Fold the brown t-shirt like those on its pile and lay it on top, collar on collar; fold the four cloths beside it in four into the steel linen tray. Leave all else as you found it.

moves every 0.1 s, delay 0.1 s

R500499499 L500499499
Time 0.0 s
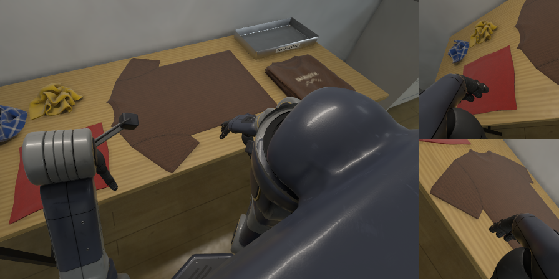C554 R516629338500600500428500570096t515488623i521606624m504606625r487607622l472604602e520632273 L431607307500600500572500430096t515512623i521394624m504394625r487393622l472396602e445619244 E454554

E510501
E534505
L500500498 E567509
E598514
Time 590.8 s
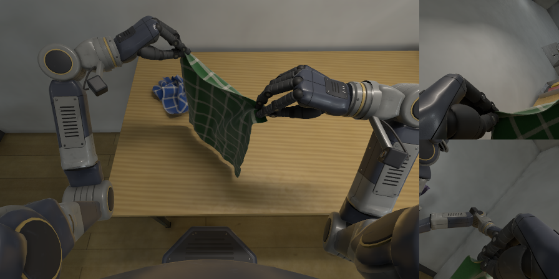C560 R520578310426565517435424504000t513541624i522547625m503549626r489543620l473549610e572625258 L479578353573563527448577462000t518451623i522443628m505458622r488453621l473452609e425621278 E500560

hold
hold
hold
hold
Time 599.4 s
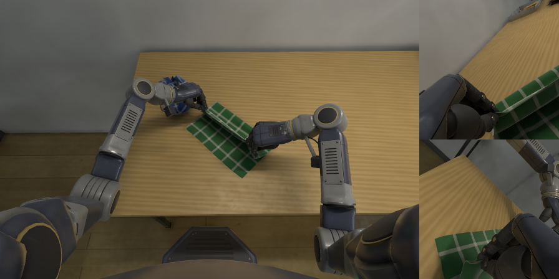C560 R530651324482598510402482502000t513543624i522548625m503550626r489543620l473549610e562629249 L486651367538593502426531440000t518450623i522442628m505458622r488453621l473452609e428621279 E500560

R487514487500500492500 L488515489495500506500
R489512489500500493500 L489514491495500505500
R492510491500500494500 L492511493496500504500
R495507493500500496500 L494508495497500503500
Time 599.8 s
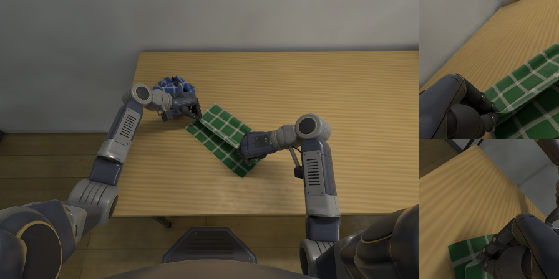C560 R525657319493599510400493502000t513543624i522548625m503550626r489543620l473549610e555630245 L481657363530595495424521438000t518450623i522442628m505458622r488453621l473452609e427622277 E500560

R498504496500500498500 L496505497499500502500
hold
hold
hold
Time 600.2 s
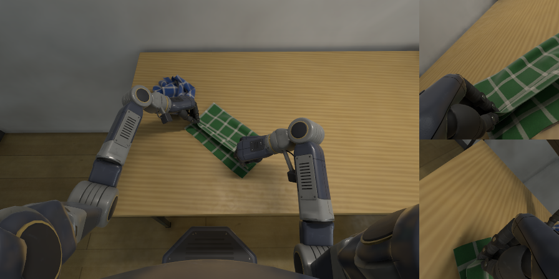C560 R524658318496599510400496502000t513543624i522548625m503550626r489543620l473549610e554630244 L480659361528596493424518438000t518450623i522442628m505458622r488453621l473452609e427622277 E500560

hold
hold
hold
R501499499
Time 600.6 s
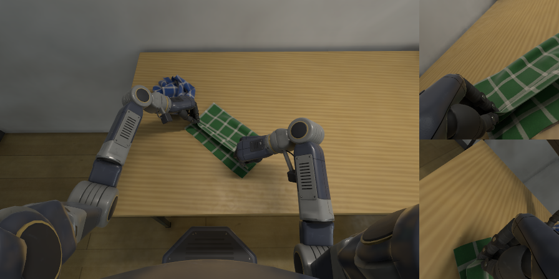C560 R524658318496599510400496502000t513543624i522548625m503550626r489543620l473549610e554630244 L480659361528596493424518438000t518450623i522442628m505458622r488453621l473452609e427622277 E500560

hold
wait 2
R501500499t507535480m503486493 Lt502470481i497527488m500503498r500499500l500499500
R500501499t505522489i498490495m502495496r499507501l499505500 L499500500t500484491i498516494m499495501r499492501l498493501
R500501499t503499498i499508500m501509499r498520503l498514501 Lt497511500i499499498m499480503r499484501l498483501
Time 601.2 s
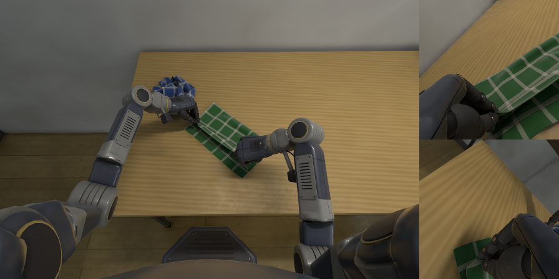C560 R524659318496599510400496502000t512543623i522548625m502550627r489543620l473549610e554630244 L480659361528596493424518438000t518450623i522442628m506458622r488453621l473451609e427622276 E500560

R500501498t503484501i499518501m501516500r499523502l499522501 L499501500t497525502i499488498m498471503r500480501l499477500
R500501498t503480501i500519500m501513499r500516501l500516500 Lt496531502i498484499m499472504r500481500l501483500
R500501499t502481502i499516500m501512499r500509500l501507499 L500501499t497525501i499486498m499481501r501489499l501491499
R500501499t500493500i499506499m501505499r500505500l501502499 Lt499510500i500495499m500494500r500494499l501495499
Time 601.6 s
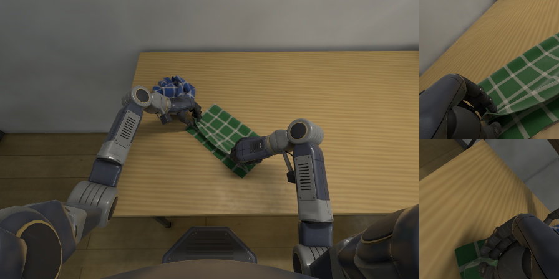C560 R524659318496599510400496502022t515528624i522566625m503565626r488565622l472569610e553630243 L480660362528596493424518438030t515475624i521429626m504430625r487430622l472428610e427622276 E500560

R500501499t500499500i499501500m500502500r500503500l501501499 L500501498t500501500m500499500
R500501499 L500501498m500502500r500499500
R500501499 L500501499i500501500
R499501498 L499501499t500499500
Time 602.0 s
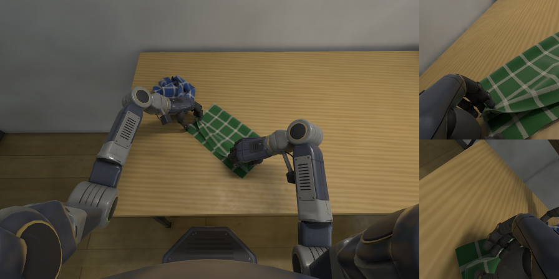C560 R524660318496599510400495502029t515525624i521569625m504569625r488569622l473570609e553630243 L480661361528596493424518438037t515480624i521427625m504427625r487427622l472425609e427622276 E500560

R499501498
hold
L500500499
hold
hold
